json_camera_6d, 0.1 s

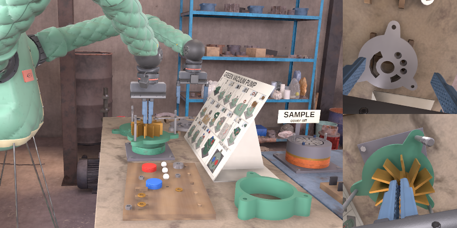R -78 18 1151, -3 97 22, -99 0 -16, 5. L 85 -56 1483, -4 97 22, 99 1 13, 102. Camera 389, 3 -98 -22
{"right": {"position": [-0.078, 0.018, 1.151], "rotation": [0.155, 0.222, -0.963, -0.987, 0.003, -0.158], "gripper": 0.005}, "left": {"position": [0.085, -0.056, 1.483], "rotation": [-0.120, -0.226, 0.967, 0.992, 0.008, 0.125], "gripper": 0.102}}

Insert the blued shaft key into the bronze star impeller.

{"right": {"position": [-0.078, 0.018, 1.151], "rotation": [0.155, 0.222, -0.963, -0.987, 0.002, -0.159], "gripper": 0.020}, "left": {"position": [0.085, -0.056, 1.483], "rotation": [-0.120, -0.226, 0.967, 0.992, 0.007, 0.125], "gripper": 0.102}}
